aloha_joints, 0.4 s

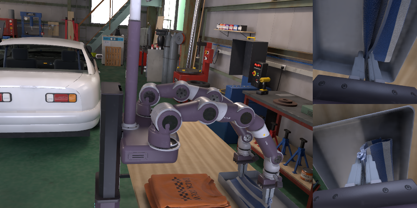R joints -2 78 6 58 0 34 -90, 586 -167 898, 6 1 -100, -100 -4 -6, 11. L joints -13 79 6 57 1 35 105, 575 64 899, 6 -2 -100, -100 -4 -5, 10. Torso joints 879. Base. Camera -198 -1227 1654, 20 94 -27, 98 -19 7
[-0.235, 1.377, 0.099, 0.991, 0.011, 0.612, 1.835, 0.11, -0.040, 1.365, 0.107, 1.013, 0.006, 0.595, -1.571, 0.11, 0.879, 0.000, 0.000, 0.000]

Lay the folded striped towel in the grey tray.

[-0.223, 1.540, 0.034, 0.808, 0.015, 0.672, 1.821, 0.04, -0.039, 1.521, 0.047, 0.837, 0.007, 0.642, -1.574, 0.07, 0.879, 0.000, 0.000, 0.000]
